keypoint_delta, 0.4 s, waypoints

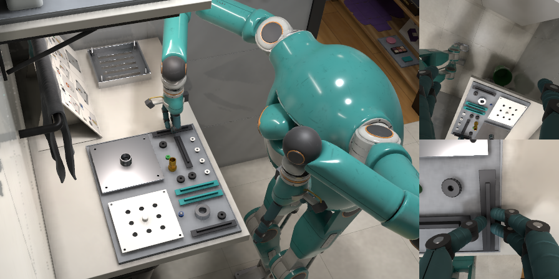R -33 1314 1257, 0 100 1, -36 -1 93, 3, tips 0 -11 145, 12 10 147, -12 9 147. L 222 1030 728, 1 100 0, -76 1 -65, 126, tips 0 75 145, 12 -74 147, -12 -74 147. Base. Camera 1350, 5 74 68, 100 -6 0

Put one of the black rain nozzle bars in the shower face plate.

R500490500498501504501501496t500512495i500493497m500494497 L500500500 B500500500
